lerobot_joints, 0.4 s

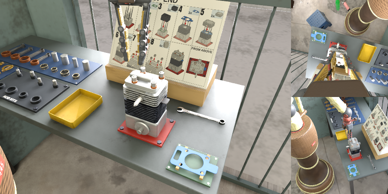R joints -16 13 33 99 -1 36 135, 527 143 294, 0 -1 -100, -88 47 0, 25. Torso joints 408. Camera 403 -329 542, 24 75 -62, 95 -31 -1
{"j1.pos": -16.3, "j2.pos": 12.6, "j3.pos": 32.9, "j4.pos": 98.7, "j5.pos": -1.2, "j6.pos": 36.1, "j7.pos": 135.4, "grip.pos": 19, "t1.pos": 408.4}

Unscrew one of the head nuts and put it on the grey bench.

{"j1.pos": -18.3, "j2.pos": 16.5, "j3.pos": 34.6, "j4.pos": 96.5, "j5.pos": 0.1, "j6.pos": 32.2, "j7.pos": 153.0, "grip.pos": 19, "t1.pos": 408.3}
